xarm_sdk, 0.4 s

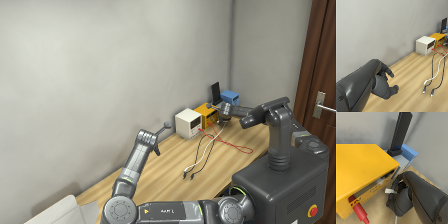R 726 -360 10, 25 4 -97, 57 -81 12, 1, tips 18 34 106, 20 57 108, 7 43 65, -10 41 58, -21 40 52. L 485 221 231, 8 -38 -92, -100 1 -9, 14, tips 15 -27 124, 16 -68 126, 7 -43 74, -10 -40 66, -21 -39 60. Base. Camera -401 651 1012, 74 -43 -52, -53 -84 -7
right.set_servo_cartesian([725.5, -360.2, 9.6, 173.0, -13.2, 36.9])
right.set_gripper_position(9)
right.move_thumb(18.1, 34.2, 105.7)
right.move_index(19.6, 57.1, 107.7)
right.move_middle(6.8, 43.3, 64.6)
right.move_ring(-9.5, 41.2, 57.5)
right.move_little(-21.3, 40.3, 52.2)
left.set_servo_cartesian([485.2, 221.0, 231.4, -174.6, -21.9, -92.8])
left.set_gripper_position(124)
left.move_thumb(15.3, -26.6, 123.9)
left.move_index(15.6, -67.7, 125.9)
left.move_middle(6.6, -43.4, 74.0)
left.move_ring(-9.8, -40.1, 66.3)
left.move_little(-21.1, -38.8, 59.7)
base.move(0.0, 0.0, 0.0)

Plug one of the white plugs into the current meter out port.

right.set_servo_cartesian([715.2, -360.7, 20.1, 179.0, -23.0, 22.1])
right.set_gripper_position(5)
right.move_thumb(18.9, 46.2, 99.8)
right.move_index(20.6, 45.1, 101.5)
right.move_middle(6.8, 44.3, 63.4)
right.move_ring(-10.5, 42.0, 55.8)
right.move_little(-21.3, 41.5, 51.0)
left.set_servo_cartesian([484.9, 220.8, 231.6, -174.5, -21.9, -92.8])
left.set_gripper_position(125)
left.move_thumb(15.2, -26.4, 123.9)
left.move_index(14.7, -68.4, 125.9)
left.move_middle(6.5, -44.2, 74.1)
left.move_ring(-9.8, -40.1, 65.7)
left.move_little(-20.9, -38.7, 59.8)
